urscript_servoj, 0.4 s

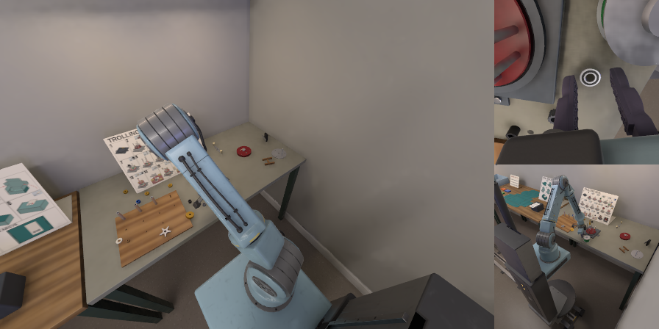R joints -19 42 -24 129 33 12 30, 464 -31 825, 6 -16 -98, -92 -39 0, 32. Torso joints 521. Base. Camera 5 135 1512, 57 -44 -70, -61 -79 0
servoj([-0.3305, 0.7287, -0.4139, 2.2476, 0.5781, 0.2080, 0.5252])
rq_move(143)
set_torso([0.521])
set_base([0.000, 0.000, 0.0000])

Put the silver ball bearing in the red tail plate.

servoj([-0.3085, 0.7398, -0.3857, 2.2530, 0.5943, 0.1775, 0.5249])
